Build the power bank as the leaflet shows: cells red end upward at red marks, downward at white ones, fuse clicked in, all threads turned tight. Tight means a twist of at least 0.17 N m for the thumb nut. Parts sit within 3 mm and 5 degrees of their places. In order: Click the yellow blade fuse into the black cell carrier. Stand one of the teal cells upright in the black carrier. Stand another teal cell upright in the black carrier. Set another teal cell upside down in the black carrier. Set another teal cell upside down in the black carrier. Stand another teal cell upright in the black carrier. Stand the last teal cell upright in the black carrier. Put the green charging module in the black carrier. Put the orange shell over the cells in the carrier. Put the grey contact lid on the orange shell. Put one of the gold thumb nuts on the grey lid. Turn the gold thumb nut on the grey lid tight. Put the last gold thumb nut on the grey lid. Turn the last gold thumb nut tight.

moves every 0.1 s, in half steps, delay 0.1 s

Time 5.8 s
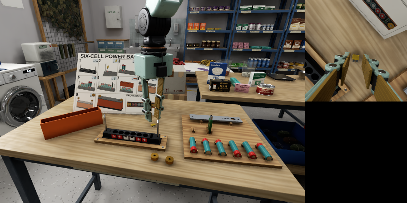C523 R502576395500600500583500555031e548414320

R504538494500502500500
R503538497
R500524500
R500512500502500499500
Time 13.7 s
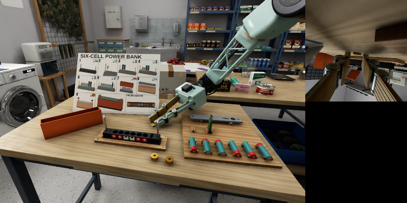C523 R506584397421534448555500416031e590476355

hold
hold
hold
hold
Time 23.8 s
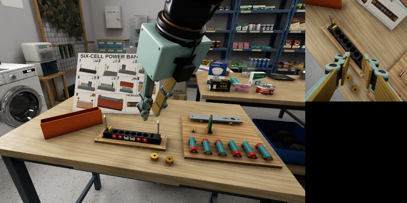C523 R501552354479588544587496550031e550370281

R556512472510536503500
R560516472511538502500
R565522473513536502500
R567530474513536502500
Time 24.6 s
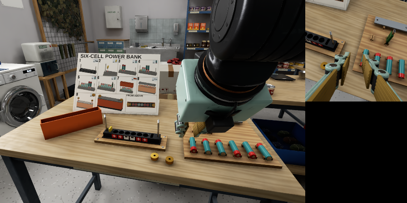C523 R528563343501577564600499499031e536380281

R518556521510516499500
R507520508
hold
hold
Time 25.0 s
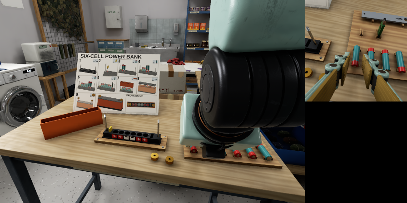C523 R534573347509572568599500486031e527394288

hold
hold
R502518516
R504532528
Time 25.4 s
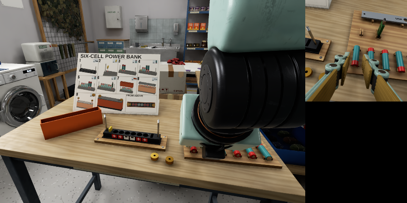C523 R533574347510572568599500486031e526396289

R504534530
R501520521
R501510510
hold
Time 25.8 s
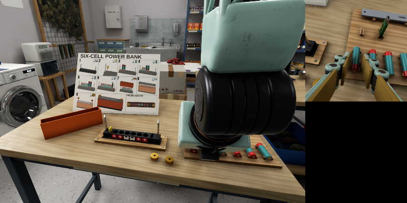C523 R534580353510573568599499486031e527401294

hold
hold
R498500501500500500469
hold
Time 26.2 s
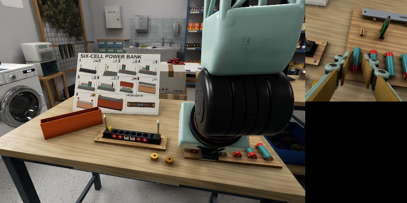C523 R534580353510572568599500486031e527401294

R500500500
hold
hold
hold
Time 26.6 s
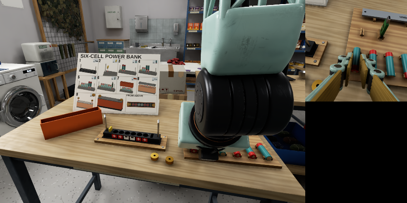C523 R534580353510572568599500486017e527401294

hold
hold
R498470501498506505500
R496440501496512512500
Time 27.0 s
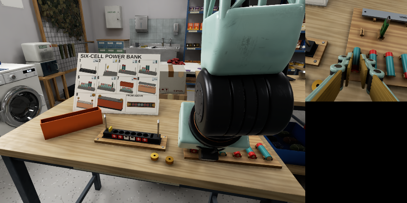C523 R534580353510573568599500486016e527401294

R492426501492518518500
R483430506491522522500
R475436507490526525500
R469442509490524527500
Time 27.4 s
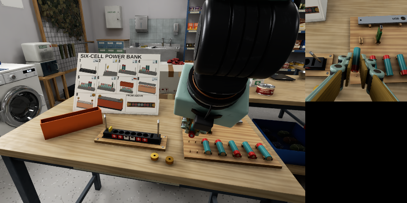C523 R531562354508578562593516468016e539380285

R464452511490522527500
R462458513489522527500
R462462512489522527500
R462466512489520527500
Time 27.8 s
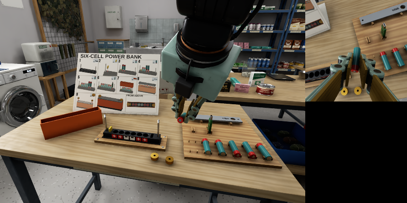C523 R523554356504583555583528452016e545373281

R460472512487518528500
R460476514485518529500
R459478515485518531500
R460480512485518531500
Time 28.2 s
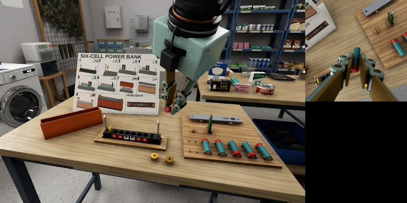C523 R513547359492588546565540435016e553367280

R460484512485518529500
R459486515485518529500
R457488515483518529500
R455488516483516529500
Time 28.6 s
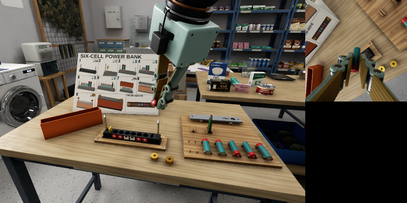C523 R506545361482590539547543423016e556366281

R454492514483516529500
R452492519483516529500
R455500516481514530500
R453498517481514530500
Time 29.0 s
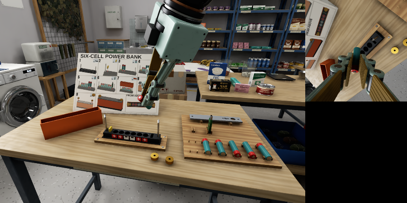C523 R495543364467589531527540413016e559368286

R449502523484514531500
R454514514481514530500
R451520517481516530500
R455528516480514528500
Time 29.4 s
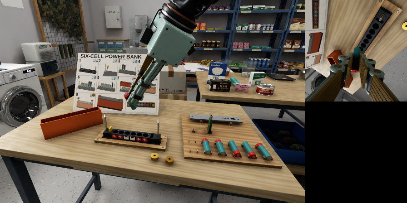C523 R484546368450584522506529405016e559376296

R456540514478514529500
R460550512478516529500
R468560511478516529500
R477566508480516526500
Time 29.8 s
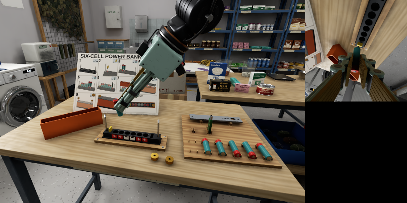C523 R475554370438577517492515401016e558385304

R489570504482514521500
R496568499485512516500
R501544497491508510500
R503518497
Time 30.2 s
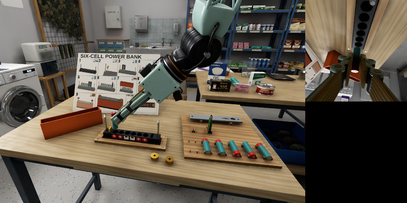C523 R472568372429569514481500402016e556401316

hold
hold
hold
hold
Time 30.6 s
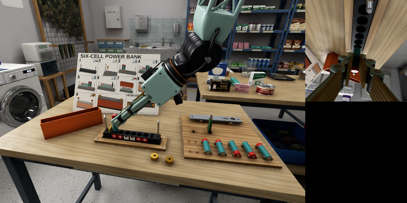C523 R472569371429569514481500402016e556403317

hold
R501502497
hold
R500500500
hold
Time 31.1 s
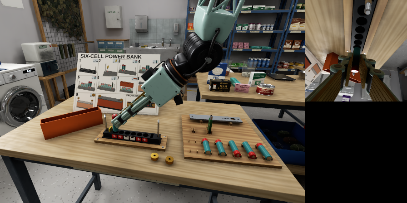C523 R473569371429569514481500402016e556403317

hold
R500502500
R498506501
R498514501
R500522500
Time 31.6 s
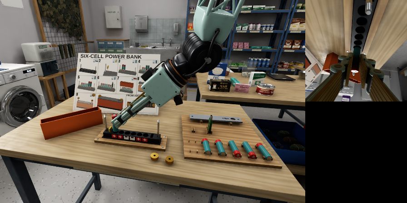C523 R472569371429569514481500402016e556403318

R500526500
R500522500
R500512500
hold
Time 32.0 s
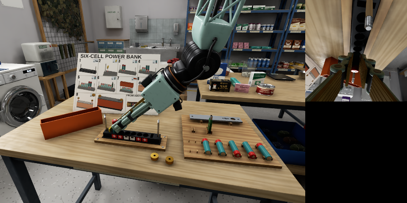C523 R472574371429569514481500402016e555407320

hold
R500502500499500498512
hold
hold
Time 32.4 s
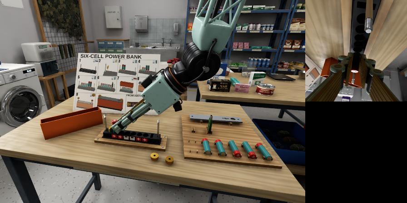C523 R472574371429569514481500402016e554407320

hold
hold
hold
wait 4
R522472496503494501500
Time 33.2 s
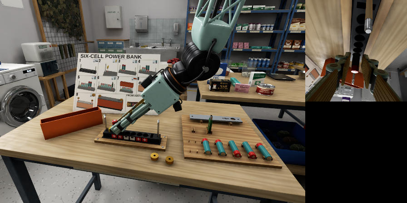C523 R472575371429569514481500402029e554407320

R549442493504488505500
R566424495506478506500
R570430500509470507500
R573440504508464510500
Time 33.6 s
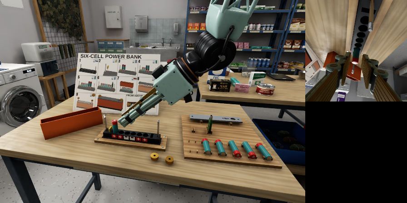C523 R481564370426567511489504401029e564400319

R576452505508462510500
R573464508509462507500
R568472506508462506500
R564480507506462504500
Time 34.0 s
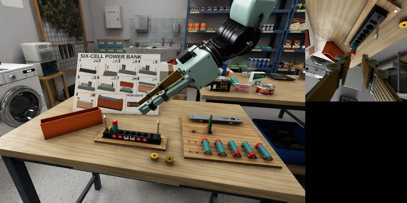C523 R497553371422562496514512402029e580396323

R562488508508462504500
R560492508509462501500
R560494506508464499500
R558500507506464498500
